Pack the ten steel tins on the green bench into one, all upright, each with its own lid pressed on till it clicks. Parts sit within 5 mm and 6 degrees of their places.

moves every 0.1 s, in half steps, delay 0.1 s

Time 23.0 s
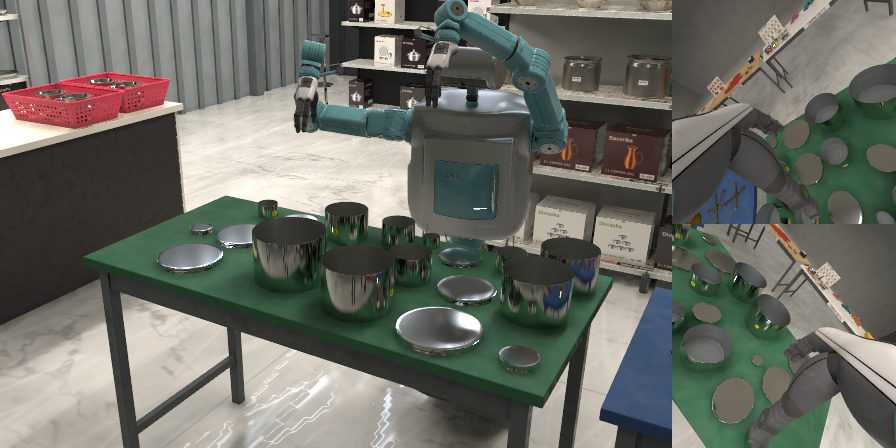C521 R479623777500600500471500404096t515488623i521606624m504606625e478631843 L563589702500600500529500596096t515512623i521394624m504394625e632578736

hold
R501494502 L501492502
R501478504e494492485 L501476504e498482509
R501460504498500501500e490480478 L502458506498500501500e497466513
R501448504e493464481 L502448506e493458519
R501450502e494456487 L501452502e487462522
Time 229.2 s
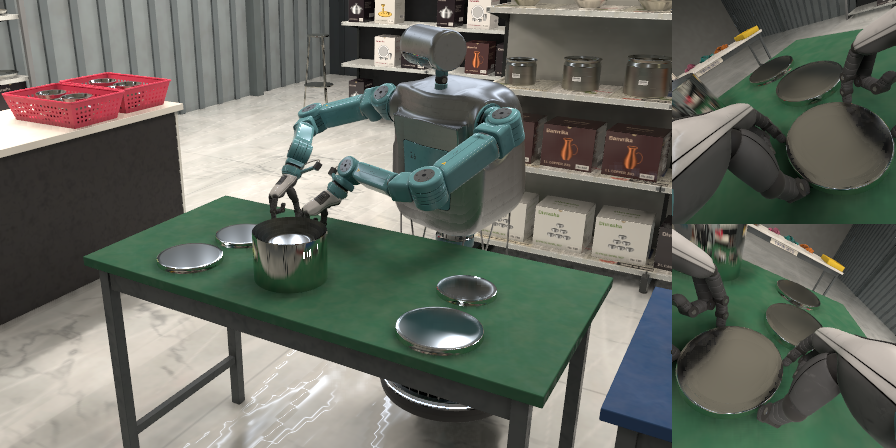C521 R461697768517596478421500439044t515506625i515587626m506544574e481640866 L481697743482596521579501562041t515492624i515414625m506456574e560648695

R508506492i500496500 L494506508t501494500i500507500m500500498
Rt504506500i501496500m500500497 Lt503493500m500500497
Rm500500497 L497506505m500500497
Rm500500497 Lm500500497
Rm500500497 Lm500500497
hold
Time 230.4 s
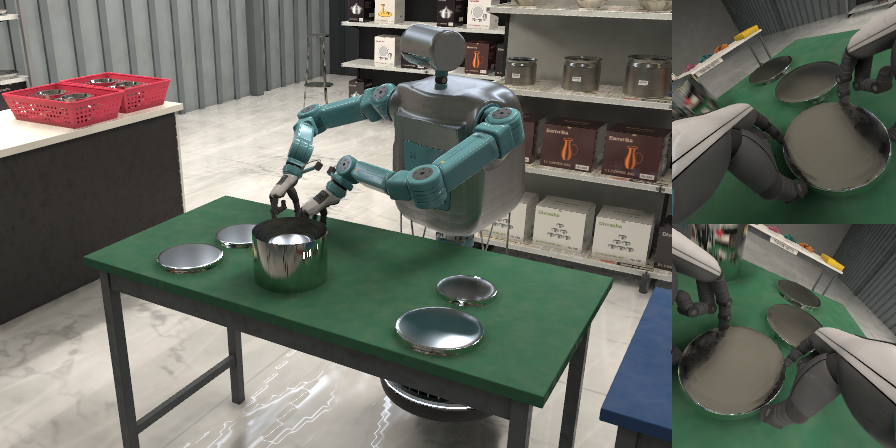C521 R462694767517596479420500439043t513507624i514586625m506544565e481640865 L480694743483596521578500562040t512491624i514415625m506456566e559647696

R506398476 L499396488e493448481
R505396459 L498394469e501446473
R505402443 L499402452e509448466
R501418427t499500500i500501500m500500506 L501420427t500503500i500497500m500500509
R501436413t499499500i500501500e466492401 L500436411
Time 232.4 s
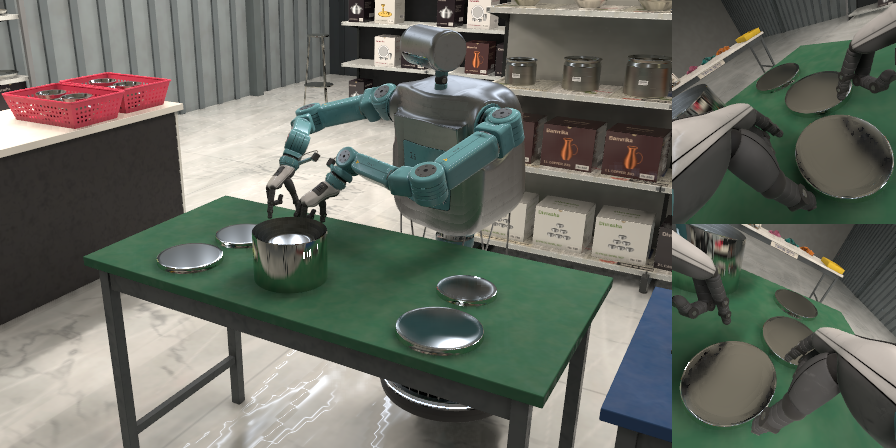C521 R460689765517596479421500438062t515495624i515599626m506544574e479638863 L480689740483596522579500562061t515505624i515401626m506456574e560644693

hold
hold
hold
hold
R500516500t500505500i500495500 L500514500t500493501i500505500
R500532500t500511500i500489500 L500530500498498499500t500487501i500510500
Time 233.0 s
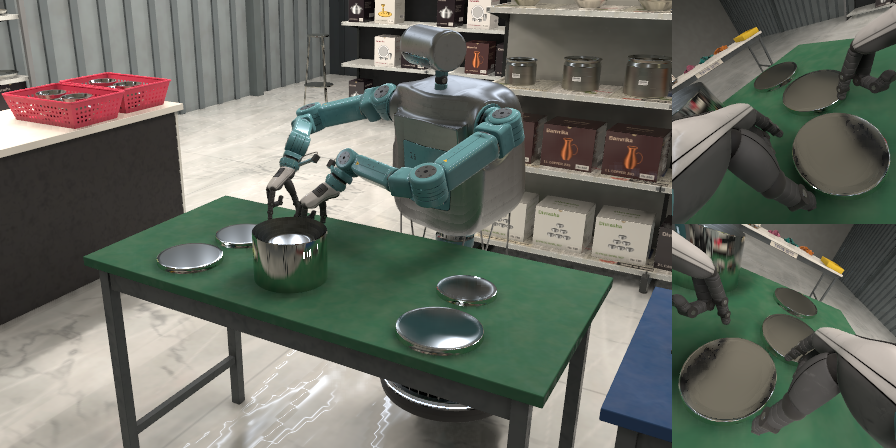C521 R460689765517596478421500439061t515495625i515599626m506544574e479639864 L480689740483596522579500561061t515505624i515401626m506456574e560645693

R500542500t500511500i500489500 L498542501t500487500i500510499
R502540499t500510500i500490500 L497540503t500490499i500509499
R505526495t500502500i500498500 L495526505t500499500i500502500
R507510490t500503500i500497500m500500497 L494508510t500497500i500504500m500500497
R508508492t502504500 L494508508
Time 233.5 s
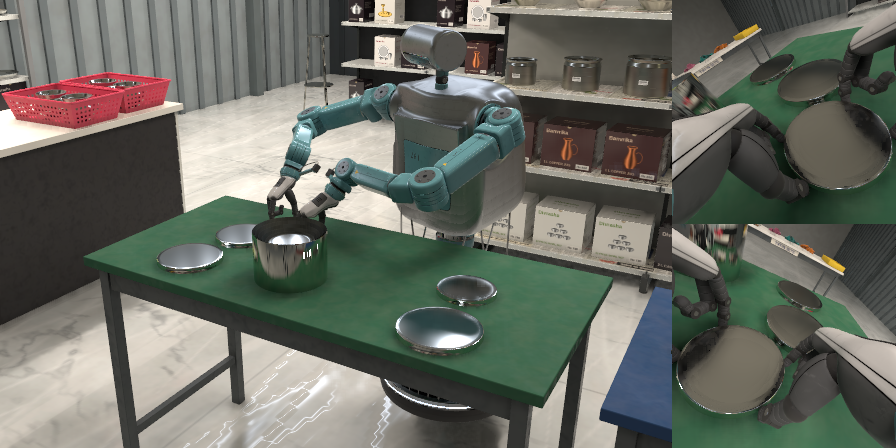C521 R460697765517596478421500439044t513506624i515586626m506544574e480642863 L479697741483596521579500562042t513492624i515413625m506456574e561648695

Rt503506500i501495500m500500497 Lt504494500i501507500m500500497
Rm500500497 Lm500500497
R505508495m500500497 Lt505493500m500500497
Rm500500497 Lm500500497
Lm500500497
Rm500500497
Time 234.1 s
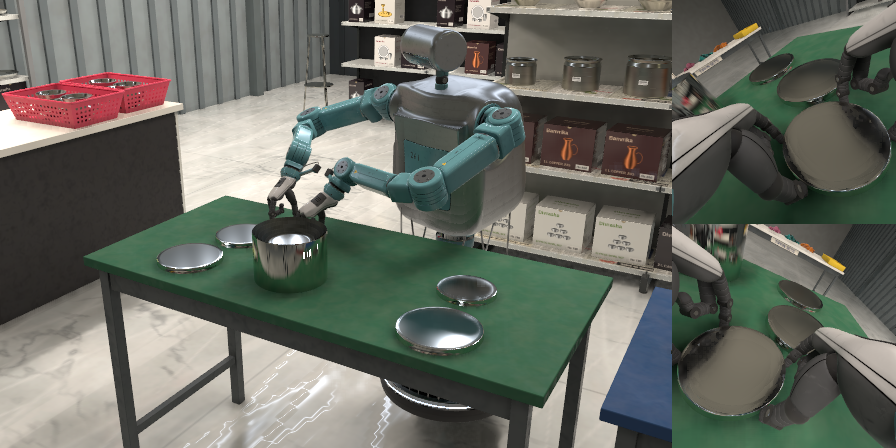C521 R460697764517596479421500439044t512506624i514585625m506544568e480642862 L479697741484596521578499562041t512492624i514415625m506456567e560648696

R505512496 L498512507
R505514496 L497514505e499500502
R505516496 L497516505
hold
R505512496 L498512507
R505510496 L498508507
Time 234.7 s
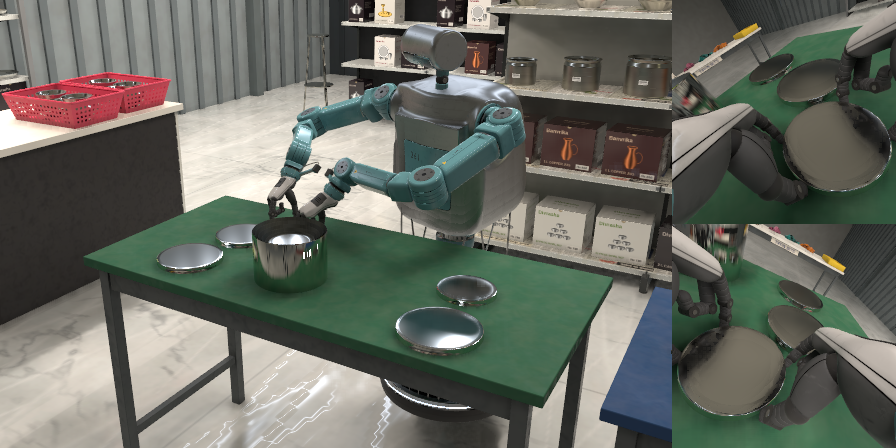C521 R460697764517596479421500439044t512506624i514585625m506544565e480642862 L479697741484596521579499562041t512492624i514416625m506456566e560648696

R505508496
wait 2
R505504495 L496504507
R505500495 L496500507
Rt502505500
R505496495 L498496507
